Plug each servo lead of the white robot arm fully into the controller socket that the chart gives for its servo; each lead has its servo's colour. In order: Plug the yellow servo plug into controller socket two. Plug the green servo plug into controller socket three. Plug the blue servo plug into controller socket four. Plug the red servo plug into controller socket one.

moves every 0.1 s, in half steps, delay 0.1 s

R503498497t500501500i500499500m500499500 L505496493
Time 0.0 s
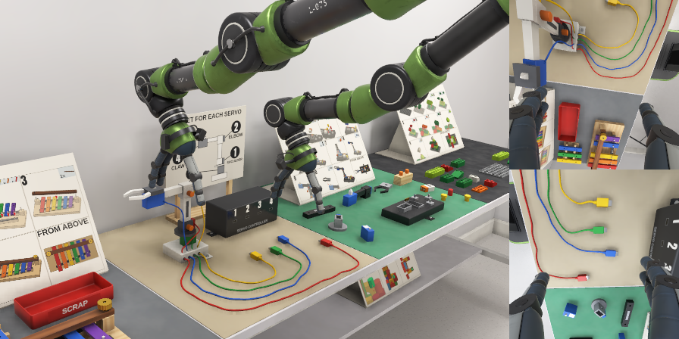C518 R538636609500600500426500568126t500425646i512574647m488574647e585550565 L465612554500600500574500433126t500575645i512426647m488426647e505523504

R510504497501492503500t500509500i500491500m500491500 L500496500505500504500e505516493
R521516496504480506500t500512500i500488500m500488500 L492496510511500509500e513542484
R537528494507464509500t500511500i500489500m500489500 L484496519517500516500
R553534487508452512500t500510499i500490499m500490499 L479494526524500521500
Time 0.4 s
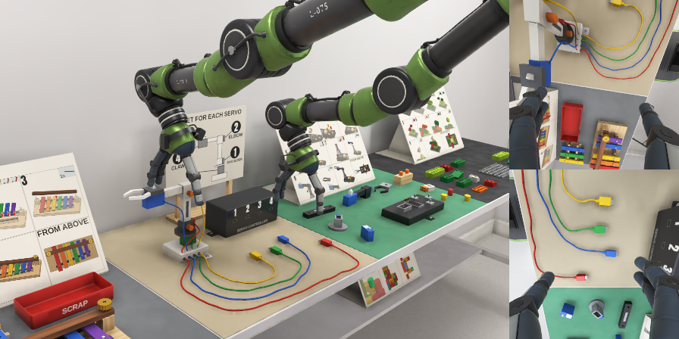C518 R540638609498600501422498563111t500435646i512563647m488563647e587551564 L464612556497600503574504433126t500575645i512426647m488426647e506526503

R568532482509442510500t500511500i500489500m500489500 L475488529529500525500
R582528475510436508500t500511500i500489500m500489500 L475480529531500526500
R595520470509434504500t500512500i500488500m500488500 L477472525532500528500
R604510463507432499500t500511500i500489500m500489500 L481464520534500529500
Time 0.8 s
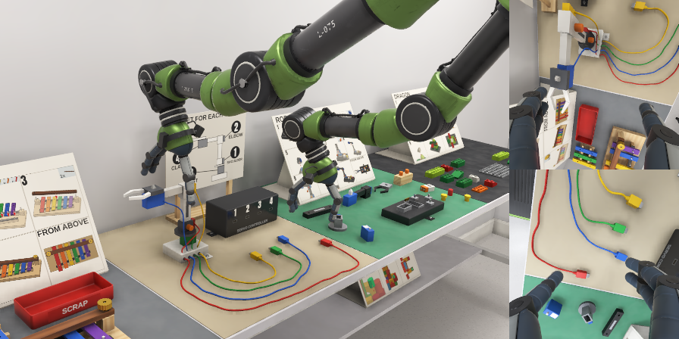C518 R550643606491600504406491534086t500448646i512551647m488551647e598563554 L459610561484597518572524435126t500575645i512426647m488426647e511538497

R610498459507434492500t500511500i500489500m500489500 L488458513534500529500
R613490456505438487500t500511500i500488500m500488500 L496450505532500526500
R609482456503444486500t500512500i500488500m500488500 L502450496529500525500
R598478460502452486500t500504499i500497499m500497499 L505452493524500521500
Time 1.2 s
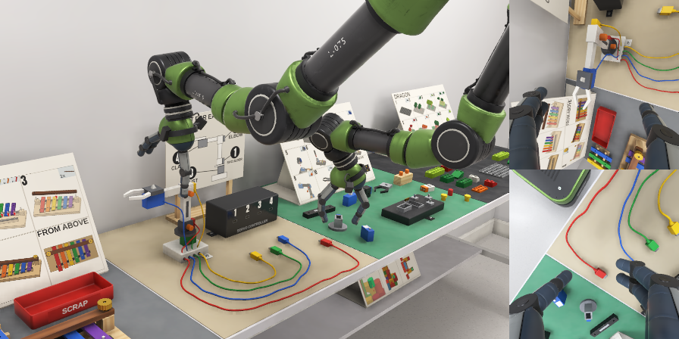C518 R568643600493600504400493498059t500461646i512537647m488537647e615573539 L457603564470588536566546441126t500575645i512426647m488426647e517550489

R575480470503466488500t500514497i500489498m500489498 L505462493517500516500
R544486481t500504499i500497499m500497499 L504476495
Rt500514497i500489498m500489498
Rt500497501i500501501m500501501 L501498498502500501500
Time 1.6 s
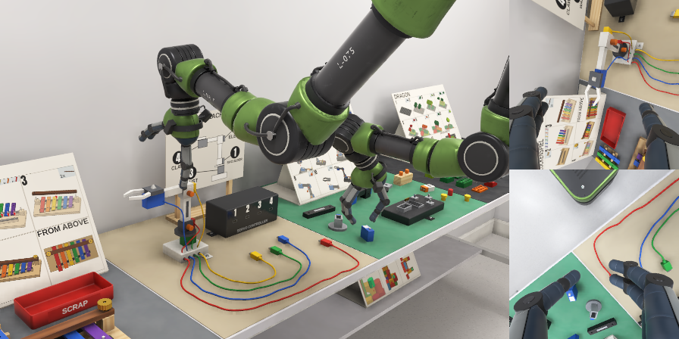C518 R580640595498600504402499479040t500472644i512529646m488529646e625576529 L457597563463582544562557446126t500575645i512426647m488426647e522556484

hold
hold
Rt500497501
hold
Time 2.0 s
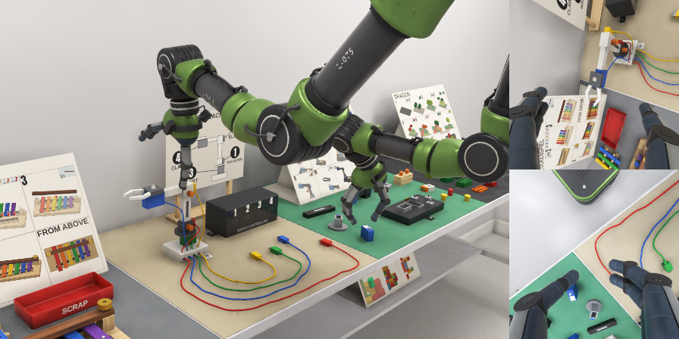C518 R580640595499600504402500479043t500469645i512529646m488529646e626576529 L457597564463582544562557446126t500575645i512426647m488426647e522557483

R502498496 L503496497
R502498496 L503496497
hold
hold
hold
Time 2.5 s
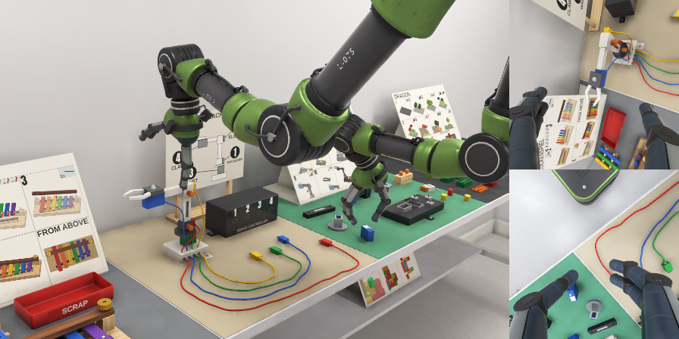C518 R580640595499600505402500479044t500469645i512530646m488530646e626576529 L457597563463582544562557446126t500575645i512426647m488426647e522557483

B502499504
B506497515
L501500498 B512495530
B518492545
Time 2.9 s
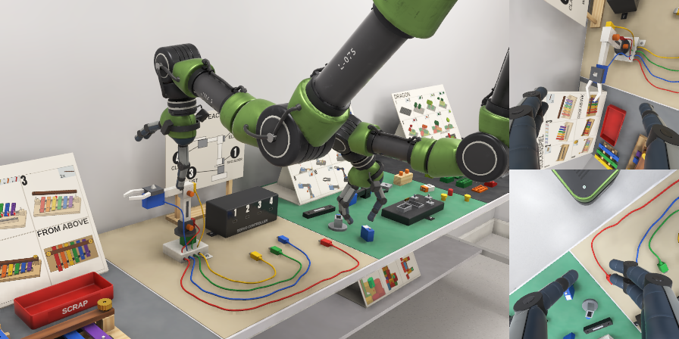C518 R576640595498600505403499476044t500469645i512530646m488530646e624576530 L454596560461582543564557448126t500575645i512426647m488426647e522557483

B524490557
B527489565
B529489569
B529489568
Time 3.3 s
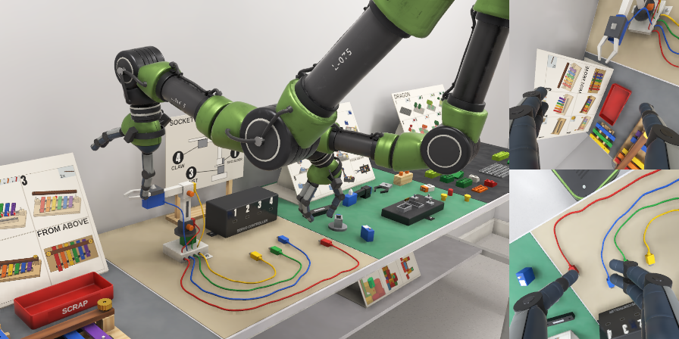C518 R547640598498600504409500459044t500469645i512530646m488530646e609576541 L434597541454582535572557460126t500575645i512426647m488426647e515557477

B527490564
B523491556
B518493545
B512495530
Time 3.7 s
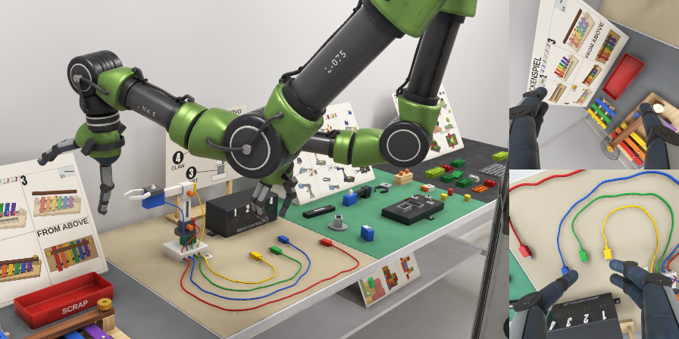C518 R519640594497600504418500443044t500469645i512530646m488530646e589576550 L418597518449582526578557474126t500575645i512426647m488426647e509557469

R505498498500500500500 B505498514
hold
hold
hold
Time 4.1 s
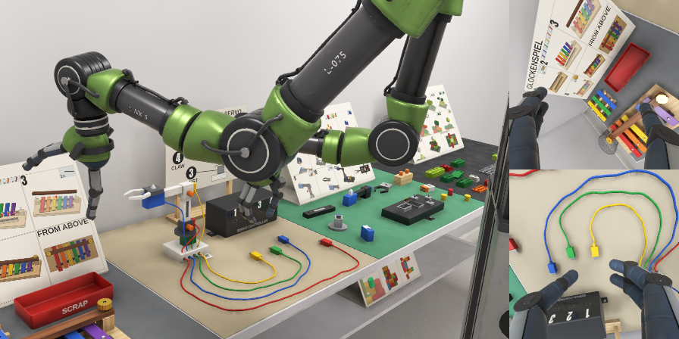C518 R514640592497600503420500440044t500469645i512530646m488530646e583576551 L415597512448582524579557477126t500575645i512426647m488426647e508557466

hold
hold
R498524499500498500500
R501548498500496500500
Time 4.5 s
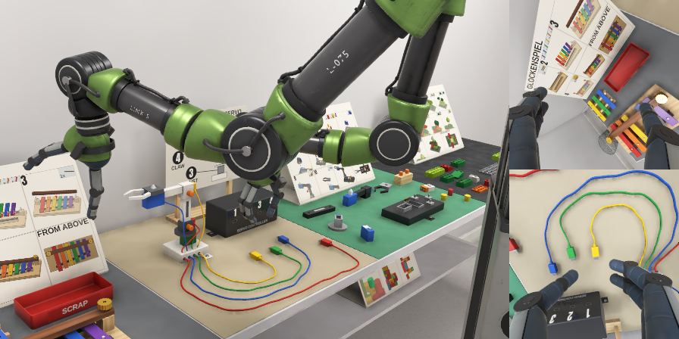C518 R513640592497600503420500440044t500469645i512530646m488530646e583576551 L415597512448582524579557477126t500575645i512426647m488426647e508557467

R501576498500494500500
R499590497500494500500
R499590497500494500500
R496578498
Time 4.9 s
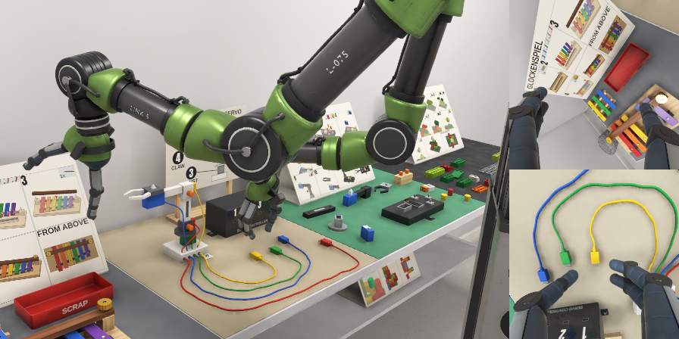C518 R513653592498600503422500438044t500469645i512530646m488530646e581576552 L416597512448582524579557477126t500575645i512426647m488426647e508557467

R498552499500496500500
hold
hold
hold
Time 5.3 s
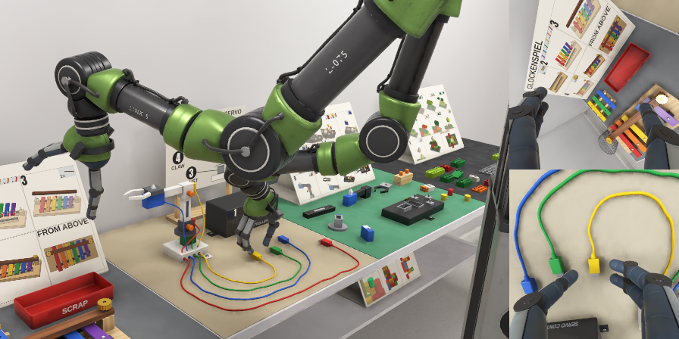C518 R512661592498600503423500436044t500469645i512530646m488530646e577575553 L415597512448582524579557477126t500575645i512426647m488426647e508557467

hold
hold
hold
hold
R498498499 L503498499
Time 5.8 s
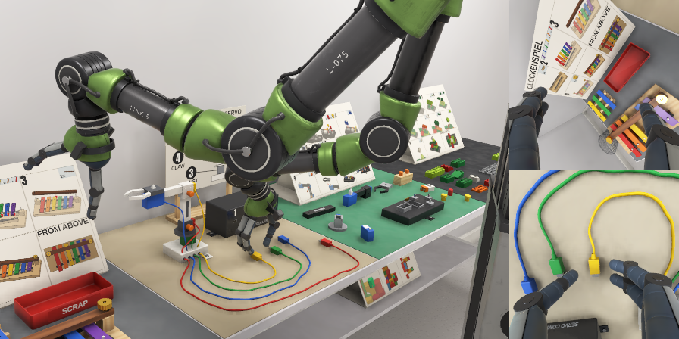C518 R513661592498600503423500436044t500469645i512530646m488530646e577575553 L416597512448582524579557477126t500575645i512426647m488426647e508557467

hold
hold
hold
R503506499t500504500i500496500m500496500
R505516498t500505500i500495500m500495500
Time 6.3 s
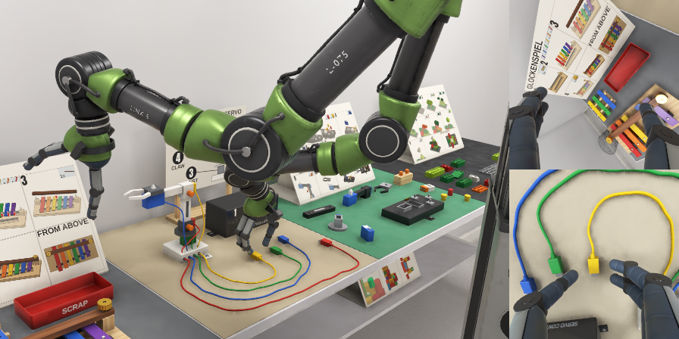C518 R512661592498600503423500436044t500469645i512530646m488530646e577575553 L416597512448582524579557477126t500575645i512426647m488426647e508557467

R505524498t500505500
R505528498501500503500t500505500i500495500m500495500
R503528497t500505500i500495500m500495500
R503522497t500505500i500495500m500495500
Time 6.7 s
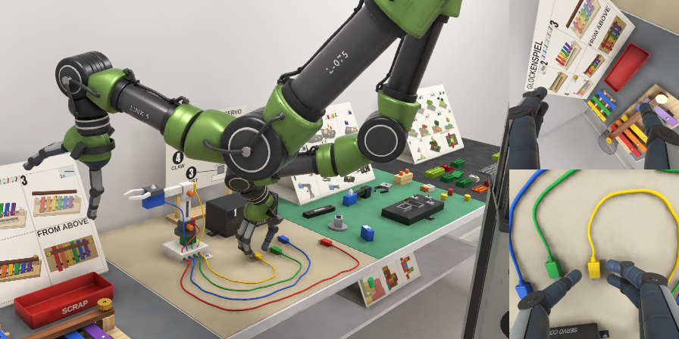C518 R513665592497600503423500436033t500474645i512525646m488525646e576575553 L416597512448582524579557477126t500575645i512426647m488426647e508557467

R503514499t500505500i500495500m500495500
R503506499t500505500i500495500m500495500
Rt500505500i500495500m500495500
Rt500505500m500495500
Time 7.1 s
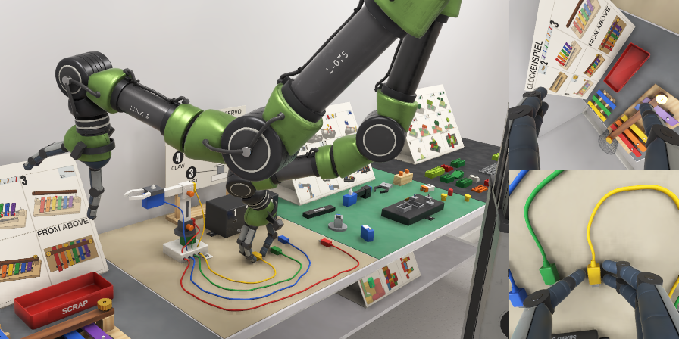C518 R513667592497600503423500436022t500480645i512520647m488519646e576575553 L416597512448582524579557477126t500575645i512426647m488426647e508557467

Rt500505500i500495500m500495500
Rt500501500i500495500m500498500
Ri500494500m500501500
R504500500
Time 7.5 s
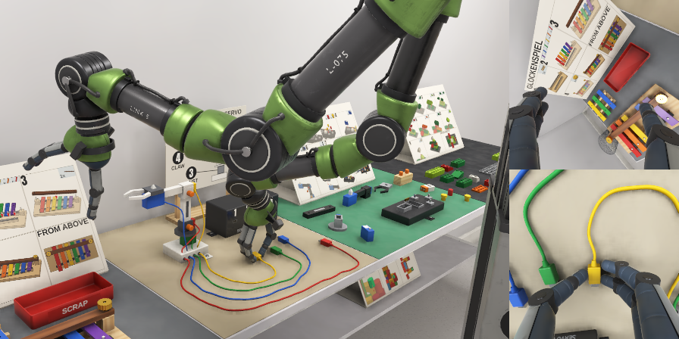C518 R513667591497600503423499436016t500484646i512519647m488516647e576575553 L416597512448582524579557477126t500575645i512426647m488426647e508557467

R504486502i500493500
R506468507i500493499m500499500
R504444523t500506498i500496498m500495498
R507430542500498500500t500517493i500489495m500487495
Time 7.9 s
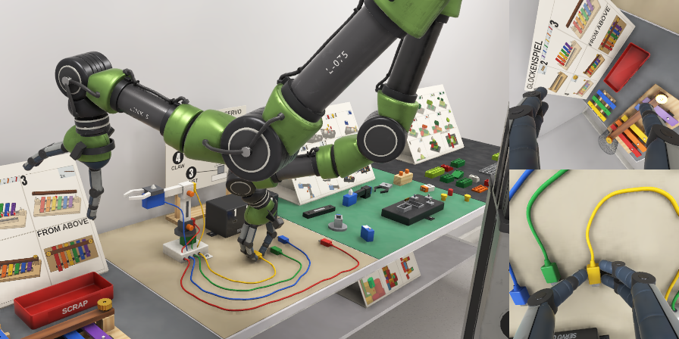C518 R513666592497600503423500436016t500483646i512515648m488517647e577575553 L415597512448582524579557477126t500575645i512426647m488426647e508557467

R512442572497494503500t500525487i500483492m500481492
R517464596496490505500t500527485i500479490m500479491
R522486615493488506500t500525487
R522496621493488506500t500521489m500476489
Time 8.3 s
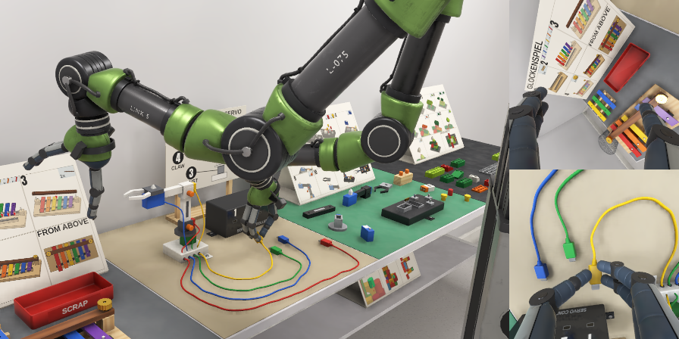C518 R514657602495600502425497434009t500489643i512513646m488516647e579575554 L416597512448582524579557477126t500575645i512426647m488426647e508557467

R511504615496488505500t500520491
R500508600498490504500
R486508576
R478508554499498502500
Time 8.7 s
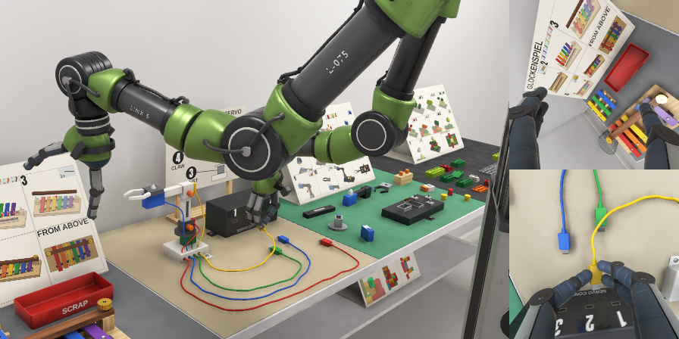C518 R516657620492600497430493429008t500489643i512513646m488516647e575574561 L416597512448582524579557477126t500575645i512426647m488426647e508557467

R482506529
hold
R497500503502500501500
hold
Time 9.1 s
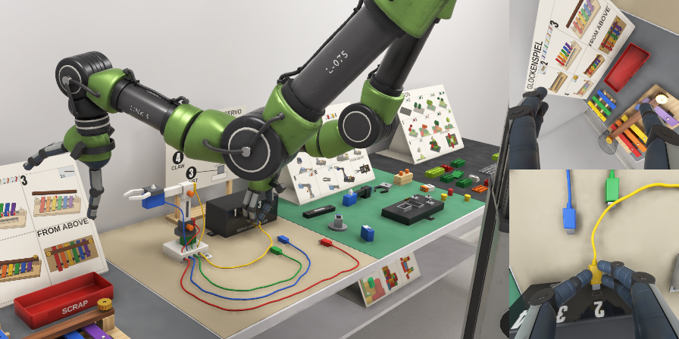C518 R513658627492600496430492429008t500489643i512513646m488516647e570572566 L416597512448582524579557477126t500575645i512426647m488426647e508557467

hold
hold
R512502486506502496500
R522510472509504493500
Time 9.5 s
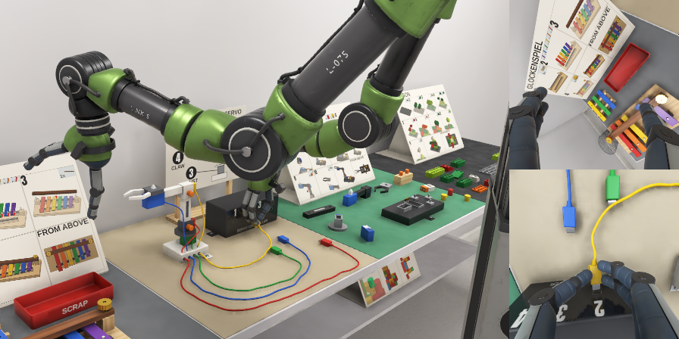C518 R513658628492600497430492429009t500489643i512513647m488516647e570572566 L416597512448582524579557477126t500575645i512426647m488426647e508557467

R530520465510506491500t500519490i500480490m500475487
R529526466507506492500
R523530475
R516532481
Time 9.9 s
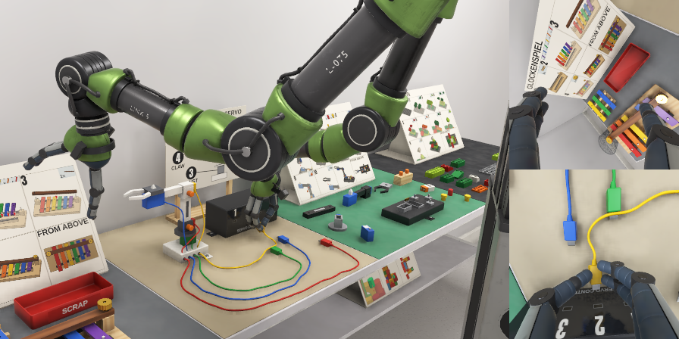C518 R516661624496600502428498430009t500489643i512513647m488516647e572573563 L416597512448582524579557477126t500575645i512426647m488426647e508557467

R509522489
R505512493
hold
hold
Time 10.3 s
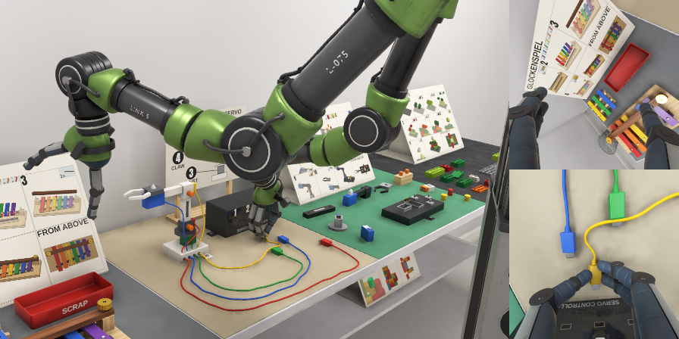C518 R518665621497600503428500431008t500489643i512513646m488516647e572573563 L416597512448582524579557477126t500575645i512426647m488426647e508557467

hold
hold
R506504496t500510496i500490496m500487495
R506506496t500501500i500500501m500499500
Rt500499500i500502500m500501500
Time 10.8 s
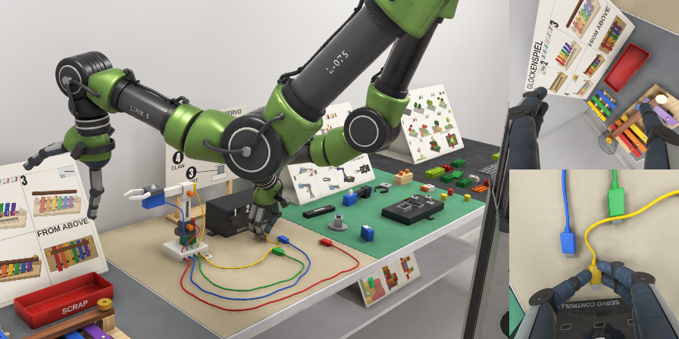C518 R518665621497600503428500431009t500488643i512513646m488516647e572573563 L416597512448582524579557477126t500575645i512426647m488426647e508557467

Rt500497500i500503500m500502500
R503508499t500497500i500505500m500503500
R499508502t500492500i500510500m500506499
R497508503t500490501
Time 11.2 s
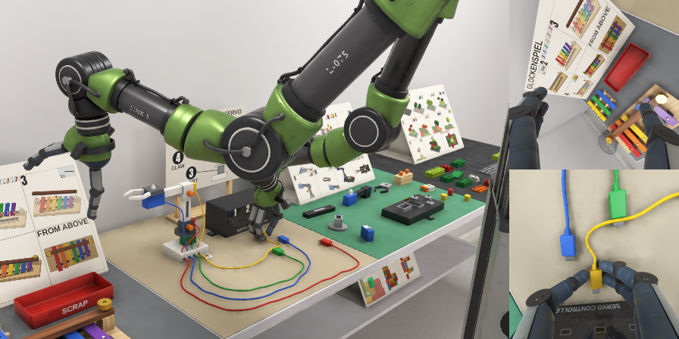C518 R519666621497600503428500431016t500485643i512516646m488520647e572573562 L416597512448582524579557477126t500575645i512426647m488426647e508557467

R497508503t500493502m500503500
R499504502502500501500i500502500
Rt500499501
hold
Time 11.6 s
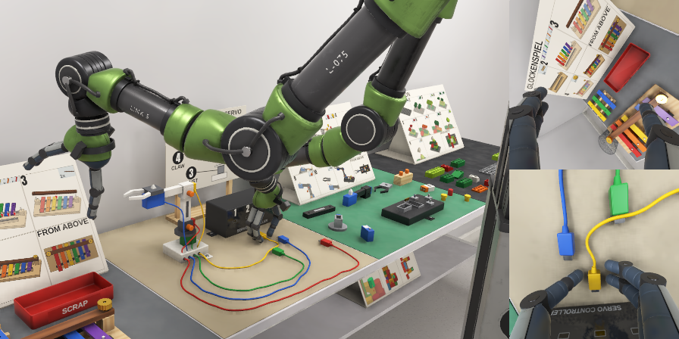C518 R518667622497600503428500431030t500477645i512523646m488524647e571572563 L416597512448582524579557477126t500575645i512426647m488426647e508557467

Rt500499501
Rt500498501
Ri500501501
R499500502500502500500
R495498507500506500500
R494496508500508500500t500497500
R494498510
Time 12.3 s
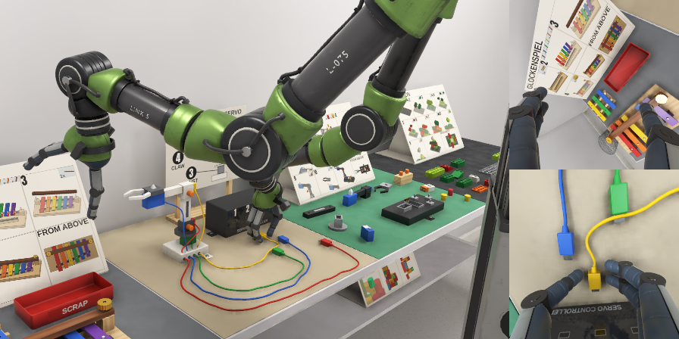C518 R518667622497600503427500432030t500476646i512523646m488524647e570572564 L416597512448582524579557477126t500575645i512426647m488426647e508557467

Rt500500499
R498498504t500501500
R500498500
hold
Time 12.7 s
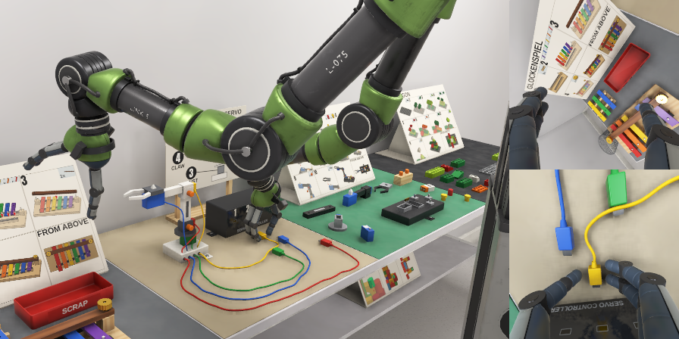C518 R517667623497600503425500434032t500475645i512524647m488524647e568571565 L416597512448582524579557477126t500575645i512426647m488426647e508557467

hold
R501500498t500504500i500495500m500495500
R501500498500502500500t500505500i500494500
Rt500505500m500494500
Rt500505500i500494500m500494500
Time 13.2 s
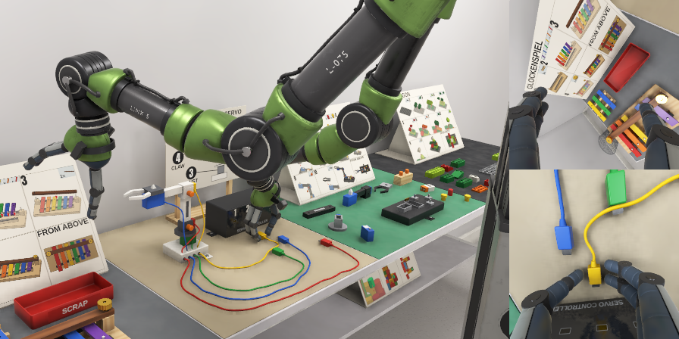C518 R517667623497600503425500434026t500478646i512522647m488520647e568571565 L416597512448582524579557477126t500575645i512426647m488426647e508557467

Rt500505500i500494500m500494500
Rt500505500i500493500m500494500
Rt500503500i500493499m500494500
R504500500t500500499i500492499m500499499
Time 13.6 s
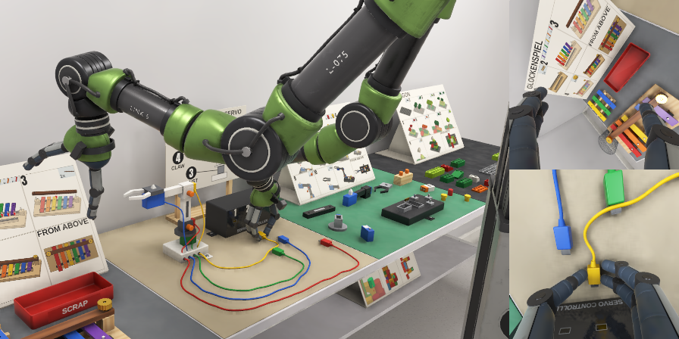C518 R517667623497600503425500434017t500483646i512518648m488515647e568571566 L416597512448582524579557477126t500575645i512426647m488426647e508557467

R503486499t500500499i500496499
R503466499t500512495i500492497m500490496
R503442499499498502500t500523490i500486494m500483493
R501428498497494503500t500529485i500480490m500477490
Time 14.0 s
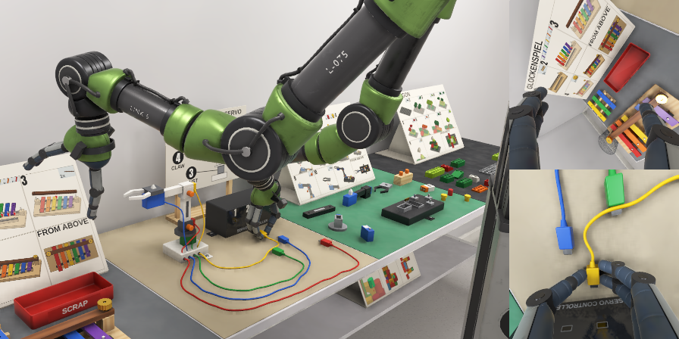C518 R517665623497600503425500434014t500483645i512514647m488514647e569572565 L416597512448582524579557477126t500575645i512426647m488426647e508557467

R499446502493488506500t500527486i500479490
R493474508490484509500
R484500517i500478490
R477508525
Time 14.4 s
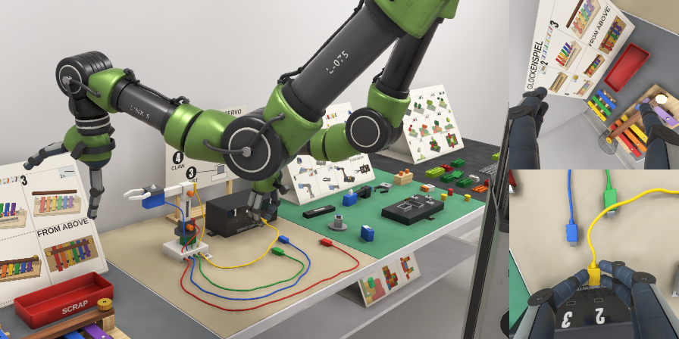C518 R516657624494600500428496431011t500486644i512515647m488514647e573573563 L416597512448582524579557477126t500575645i512426647m488426647e508557467

R480506522
R489502511499498502500
hold
hold
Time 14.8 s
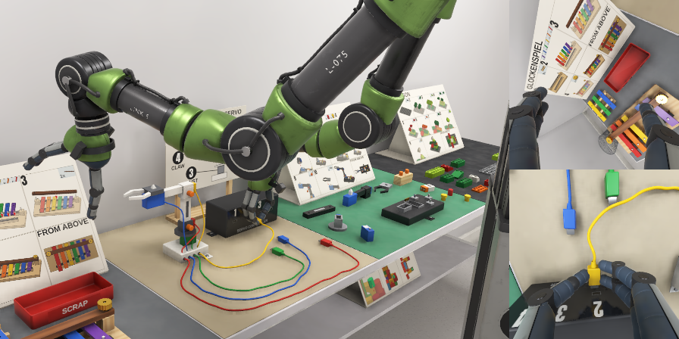C518 R513658627493600497430493429011t500485644i512515647m488513647e570572566 L415597512448582524579557477126t500575645i512426647m488426647e508557467

R503498499
hold
R497498501
R492498503499498497500
